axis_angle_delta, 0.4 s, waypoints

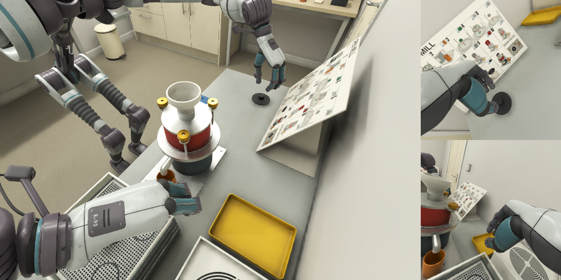R 857 -357 180, 15 46 -87, 69 58 43, 15, tips 21 40 153, 30 76 154, 6 75 154. L 835 242 88, 0 0 -100, -94 34 0, 38, tips 22 -29 153, 34 -87 154, 9 -87 155. Base. Camera 978 -442 540, -31 55 -77, 86 50 1

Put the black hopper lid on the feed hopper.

right position: 0.0 0.0 0.0; gripper: 1.5; thumb: 0.0 0.0 0.0; index: 0.0 0.0 0.0; middle: 0.0 0.0 0.0
left position: 0.0 0.0 -5.1; rotation: 0.00 0.00 1.00 1.0; gripper: 3.8; thumb: 0.0 0.0 0.0; index: 0.0 0.0 0.0; middle: 0.0 0.0 0.0
base: 0.0 0.0 0.0
